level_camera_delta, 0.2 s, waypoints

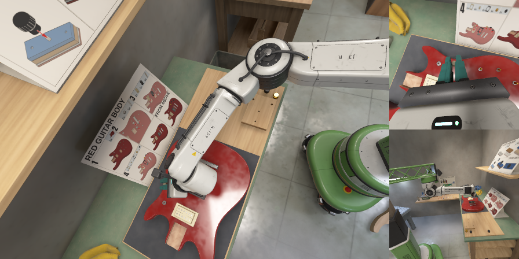R -233 688 65, -68 73 0, -1 0 100, 12. Base. Camera 1678, -17 92 36, 98 18 0

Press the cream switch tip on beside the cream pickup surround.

R480510450500499501488 B500500500
